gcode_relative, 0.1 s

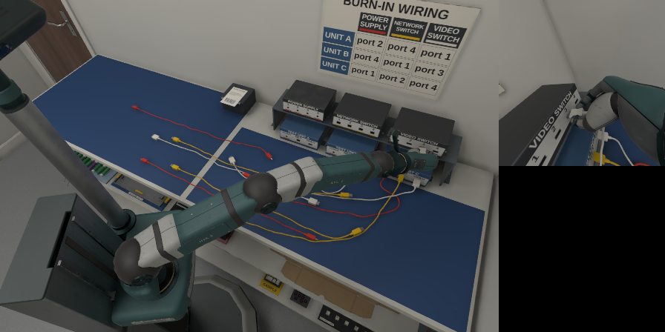R 900 294 1021, 44 73 -52, 85 -53 -2, 6, tips 15 32 124, 18 61 126, 7 45 62. Base. Camera 378 -310 1819, -3 62 -78, 99 -8 -10

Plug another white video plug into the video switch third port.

G91 G1 X-2.4 Y0.9 Z-0.2 A0.0 B0.0 C0.0 S0.0
